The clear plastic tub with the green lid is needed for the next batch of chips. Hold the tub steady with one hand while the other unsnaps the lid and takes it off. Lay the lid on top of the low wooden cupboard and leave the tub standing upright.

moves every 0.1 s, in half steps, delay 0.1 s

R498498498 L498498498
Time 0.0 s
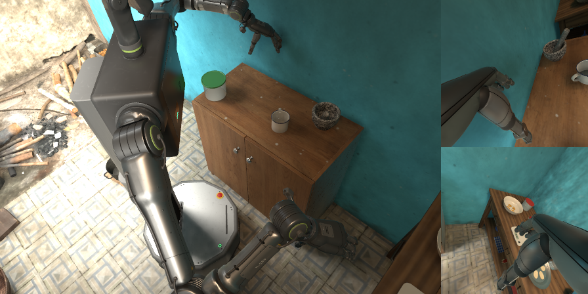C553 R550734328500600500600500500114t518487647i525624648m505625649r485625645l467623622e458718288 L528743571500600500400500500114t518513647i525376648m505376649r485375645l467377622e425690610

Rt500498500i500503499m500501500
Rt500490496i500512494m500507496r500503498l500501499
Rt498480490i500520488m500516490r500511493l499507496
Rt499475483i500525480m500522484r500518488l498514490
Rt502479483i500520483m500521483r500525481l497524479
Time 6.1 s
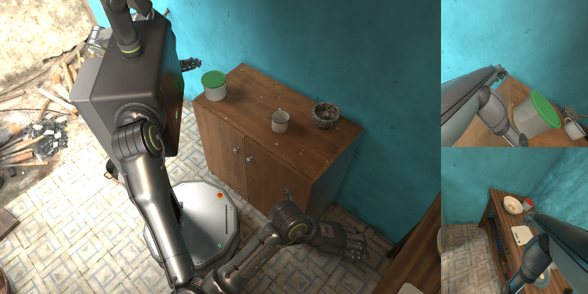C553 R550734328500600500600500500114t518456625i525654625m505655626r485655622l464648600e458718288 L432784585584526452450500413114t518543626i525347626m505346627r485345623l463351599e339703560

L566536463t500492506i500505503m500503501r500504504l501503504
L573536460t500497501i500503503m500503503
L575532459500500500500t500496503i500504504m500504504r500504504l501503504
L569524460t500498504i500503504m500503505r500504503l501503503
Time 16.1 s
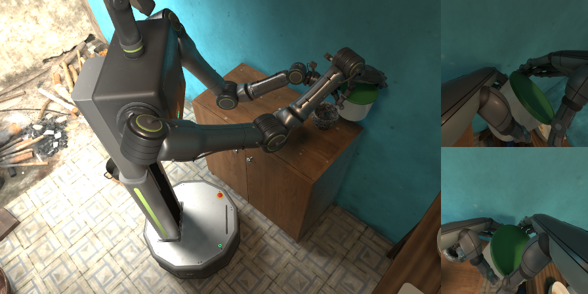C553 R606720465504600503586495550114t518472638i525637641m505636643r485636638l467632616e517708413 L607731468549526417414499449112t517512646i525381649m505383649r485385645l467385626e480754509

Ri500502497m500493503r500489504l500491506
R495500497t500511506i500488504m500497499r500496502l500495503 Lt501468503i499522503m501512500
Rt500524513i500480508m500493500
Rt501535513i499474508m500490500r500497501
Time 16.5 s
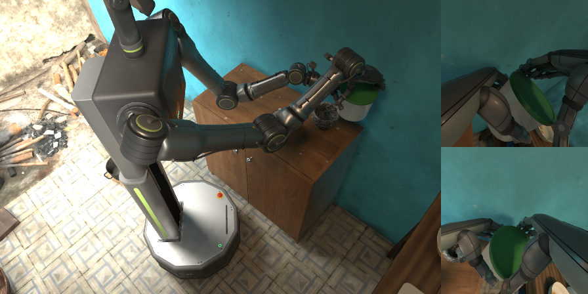C553 R606720465505600503586495550114t518466635i525634642m505629647r485625644l467623623e517708413 L606731467549526417414500449112t516512646i525382650m505383650r485386645l467385626e480754509

Rt501529508i499477506r500494501
Rt501531505i499470508m501484503l499501499
Rt501532505i499470508r500495501l500499501 Lt503468504
Ri498468508m501483503l500499501
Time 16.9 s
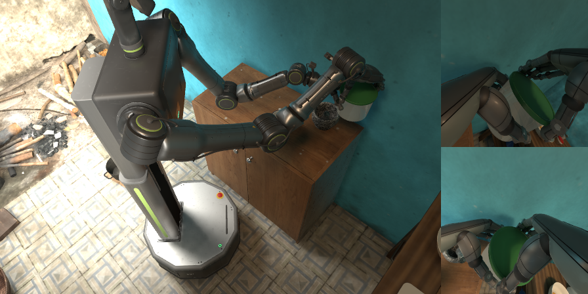C553 R606720465505600503586494550114t519482644i526630646m504627647r485623645l467619624e517708413 L606731467549526417414500449112t516512646i525382650m505383650r485386645l467385626e479755509

Rt499529503i498465508
Rr501495501
hold
Lt504467503m500512500
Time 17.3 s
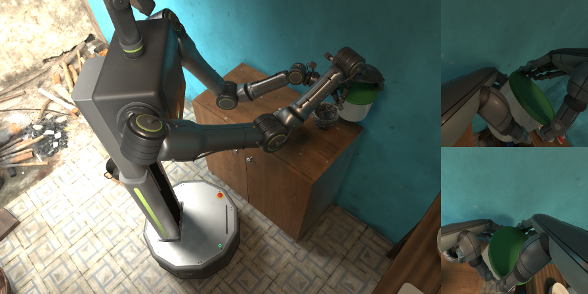C553 R606720465505600503586494550114t520484644i527632645m504627649r485623645l468617626e517708413 L606732467549525416414499450112t516513646i524382650m505384650r485386645l467385626e479754509

Rt497528503i497465508
hold
R495500495
R495494495
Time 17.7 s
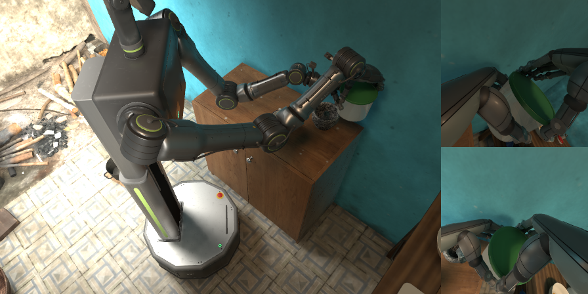C553 R606720465505600503586494550114t520484645i526632645m504628649r485623645l468617626e517708413 L606732467549525416414500450112t517513646i524382650m505383650r485386645l467385626e479754509

R495486495
R495478497t496527503r502494501
R495470497
R497460497
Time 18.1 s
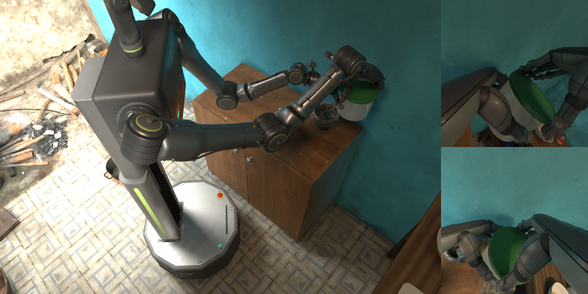C553 R606718465504600503586495550114t519484645i527632645m504628649r485623645l468617626e518706413 L606730467549525416413501450112t519513646i525382650m505384650r485387645l467385626e480754509

R497450497i497464508
R497442497 Lt497467503
R495442495i496466507m502480501r503492502
R495460497t501526502i499481501m501476499r500495501l499501500 Lt495468503
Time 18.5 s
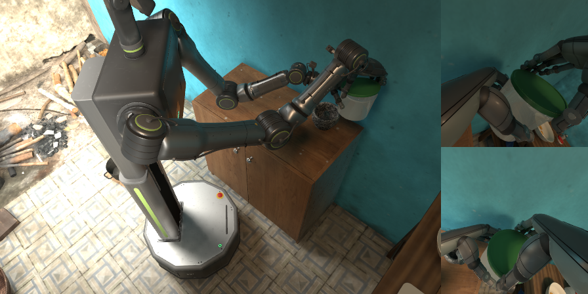C553 R606712465504600503586495550108t519493647i525613651m504624649r485623645l468617626e520703413 L607731467549526417414500450112t522512646i525382650m505384650r485388645l467385626e480754509

Rt502487500i501514496m500501499r499495499l499498501
R498490498t501488500
R497496497
Lt496468503r502506501
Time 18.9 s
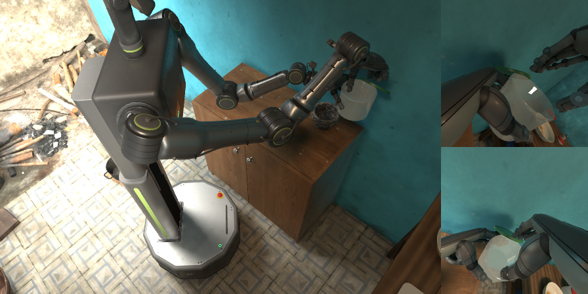C553 R606707465504600503586495550090t518501649i525608650m505610649r486614645l467615626e521700413 L607731468549526417414500449112t519512646i525382650m505383650r485387645l467385626e480754509

hold
L492498500
L486498503t497468503r501505500
L473502508
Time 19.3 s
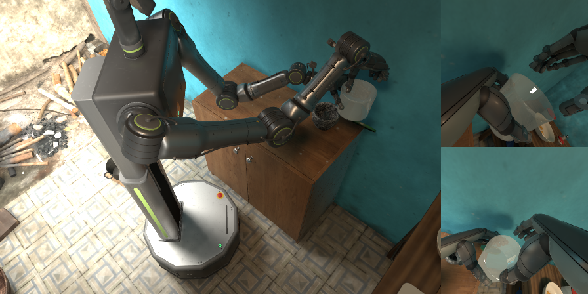C553 R606707465504600503586495550096t518499648i525613649m505613649r486613645l467615627e521700413 L606731468549526417414499449112t518512646i525382650m505383650r485387646l467385626e479755509

L457506511502498500500
L432514519502494500500
L408518528500492500500r501507501
L389522536500492498500
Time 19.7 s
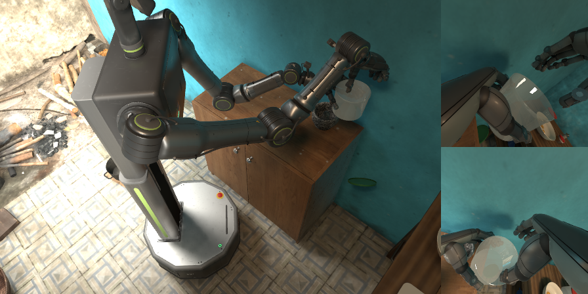C553 R606707465504600503586495550096t518499648i525613649m505613649r486613645l467615627e521700413 L599733470551526418415500447112t517512646i525382650m505383650r485386645l467385626e470759509

L380524541500492498500
L377528545500490500500
R498498498 L375528548500490500500
L376528550500490500500
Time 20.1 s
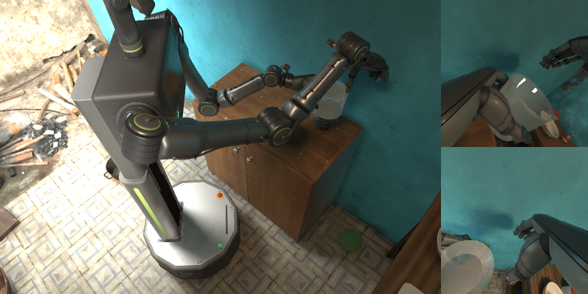C553 R606707465504600503586495550096t518499648i525613649m505613649r486613645l467615627e521700413 L579738478556526421418500442112t517512646i525382650m505383650r485386645l467385626e449766510

L378528551500490500500
L379530553500490498500
L381534555500490498500
L381536557500490500500
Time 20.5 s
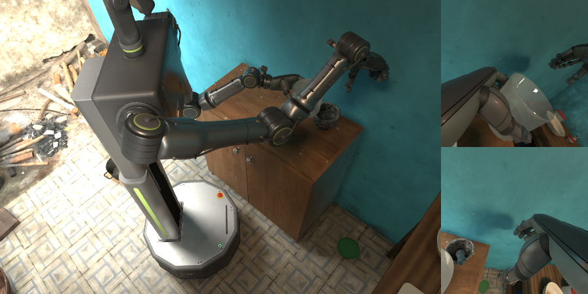C553 R606707465504600503586495550096t518499648i525613649m505613649r486613645l467615627e521700413 L559743488561526425422500437112t517512646i525382650m505383650r485386645l467385626e425768512

L384538560500490500500
L385538562500490500500
L387540564500490500500
L387538565500490500500t499468503r501506501
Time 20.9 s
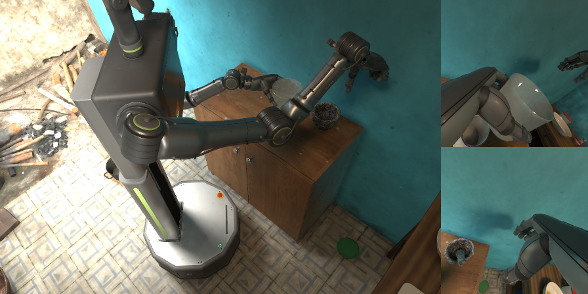C553 R606707465504600503586495550096t518499648i525613649m505613649r486613645l467615627e521700413 L542749497565526429426500433112t517512646i525382650m505383650r485386645l467385626e407767516

L390538567498490500500
L390538569498490498500
L393538570498490498500
L393538572500490500500
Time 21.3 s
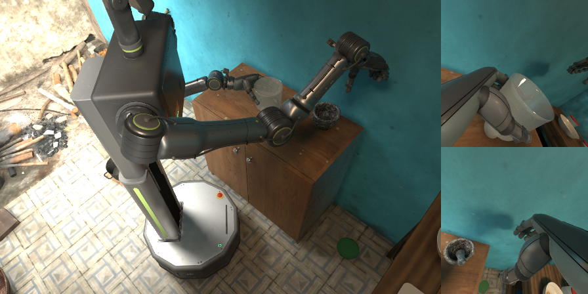C553 R606707465504600503586495550096t518499648i525613649m505613649r486613645l467615627e521700413 L521756511570526433431500428112t517512646i525382650m505383650r485386646l467385626e378756527

L395538574500490500500
L396538576500490500500
L398538577500490500500
L401538581500490500500
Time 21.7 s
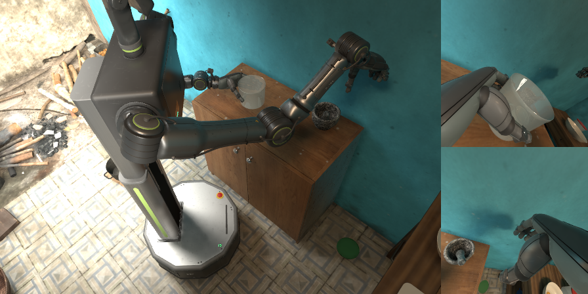C553 R606707465504600503586495550096t518499648i525613649m505613649r486613645l467615627e521700412 L506762522573526437434500425112t517512646i525382650m505383650r485386646l467385626e364746534

L403540582500490500500
L403540582500488500500
L404540584500488500500
L406540586500488500500
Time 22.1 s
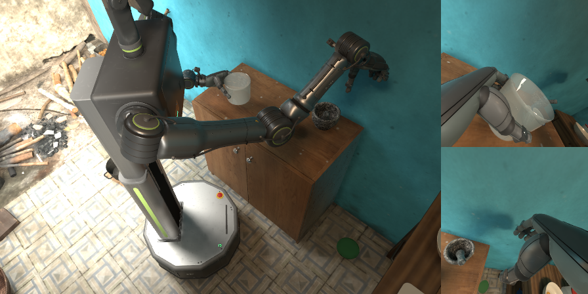C553 R606707465504600503586495550096t518499648i525613649m505613649r486613645l467615627e522700412 L490769537576526441439500421112t517512646i525382650m505383650r485386646l467385626e352732544

L407540588502488500500
L409542589502488500500
L411542591500486500500
L417550588500488500500t500468503i498522503m501513501
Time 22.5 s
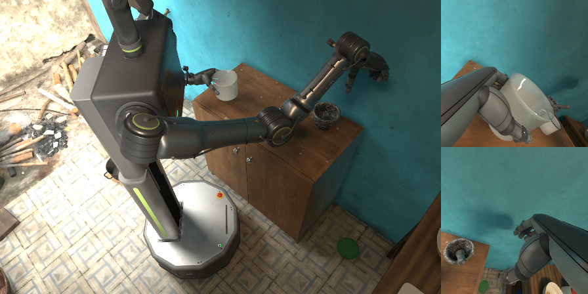C553 R606707465504600503586495550096t518499648i525613649m505613649r486613645l467615627e522700412 L474776552580526446444500417112t517512646i525382650m505383650r485386646l467385626e345721551

L424562582500488500500
L444566563
L467562538
L487550515
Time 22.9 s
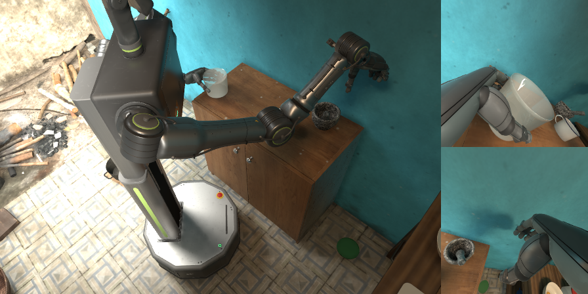C553 R606707465504600503586495550096t518499648i525613649m505613649r486613645l467615627e522700412 L461785567583526451449500414112t518512646i524382650m505383650r485386646l467385626e344717554

L495538503500498500500
L498524498
hold
hold
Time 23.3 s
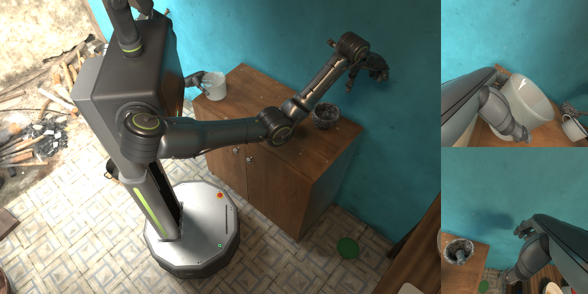C553 R606707465504600503586495550096t518499648i525613649m505613649r486613645l467615627e522700412 L459792569584526452450500413112t518512646i524382650m505383650r485386646l467385626e347722552

hold
hold
hold
hold
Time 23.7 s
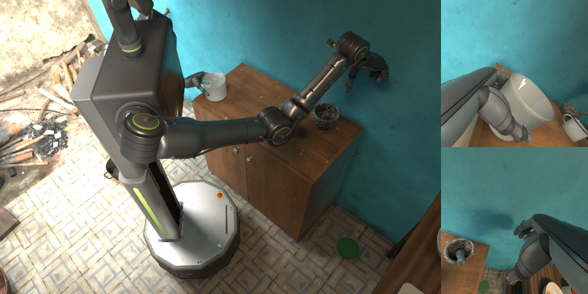C553 R606707465504600503586495550096t518499648i525613649m505613649r486613645l467615627e522700412 L459793569584526452450500413112t518512646i524382650m505383650r485386646l467385626e347722551

L500498500
hold
hold
hold
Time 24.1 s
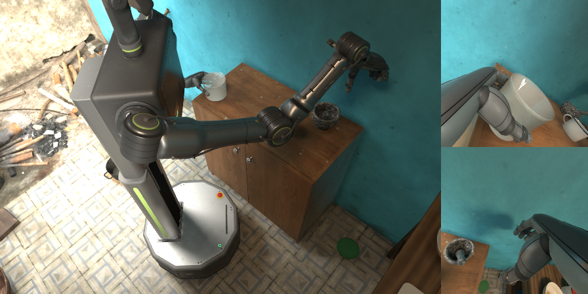C553 R606707465504600503586495550096t518499648i525613649m505613649r486613645l467615627e522700412 L460793570584526452450500413112t518512646i524382650m505383650r485387646l467385626e347722552

Lt499471503i499520503m500512500r501505501
Lt499487502i499509501m500505500r501502500
Lt500501500i500500501m500500501r500499500
Li500499500m500499500l500499500
